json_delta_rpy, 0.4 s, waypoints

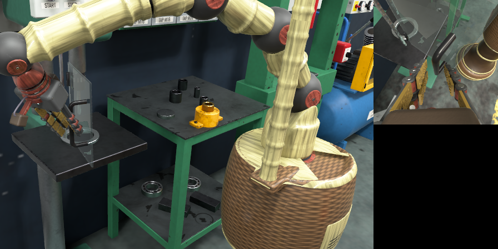R 342 568 238, 27 -53 -81, -89 -45 0, 35. Camera -432 970 667, 62 -66 -43, -70 -71 9

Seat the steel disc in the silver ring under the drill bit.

{"arm": {"position": {"x": -22.5, "y": 24.7, "z": 7.0}, "rotation": {"roll": 0.8, "pitch": 0.2, "yaw": 0.2}}}
